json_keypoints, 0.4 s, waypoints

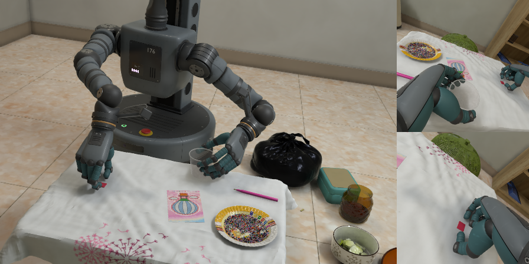R 570 167 4, -1 5 -100, 97 22 0, 17, tips 17 25 106, 17 69 107, 6 44 75, -10 40 66, -21 39 59. L 386 351 52, 43 -75 -50, -87 -50 0, 63, tips 15 -7 124, 21 -85 125, 4 -85 125, -12 -85 122, -28 -89 109. Camera 1300 714 620, -83 -34 -45, -43 90 9
{"right": {"points": [571.3, 160.6, 124.1, 552.5, 162.6, 4.1, 588.5, 170.9, 4.3], "thumb": [16.5, 24.6, 106.5], "index": [17.1, 69.3, 107.2], "middle": [6.0, 43.8, 74.5], "ring": [-9.6, 39.9, 65.9], "little": [-20.8, 39.0, 59.2]}, "left": {"points": [334.2, 440.8, 112.8, 350.5, 330.5, 52.2, 422.0, 371.8, 52.4], "thumb": [15.3, -7.4, 124.2], "index": [20.9, -84.9, 125.5], "middle": [4.2, -84.9, 125.3], "ring": [-12.3, -84.7, 121.5], "little": [-27.7, -88.8, 109.1]}}

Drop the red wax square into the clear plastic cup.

{"right": {"points": [571.2, 160.8, 123.0, 552.1, 162.7, 3.1, 588.7, 171.1, 3.2], "thumb": [16.6, 24.6, 106.5], "index": [16.9, 69.2, 107.0], "middle": [6.0, 43.9, 74.8], "ring": [-9.7, 40.0, 65.6], "little": [-21.5, 39.0, 58.9]}, "left": {"points": [334.2, 441.0, 112.9, 356.8, 334.4, 52.3, 415.6, 368.4, 52.5], "thumb": [15.0, -12.1, 124.2], "index": [21.3, -83.7, 125.5], "middle": [3.7, -84.5, 125.3], "ring": [-12.3, -80.2, 121.5], "little": [-27.7, -81.8, 109.2]}}
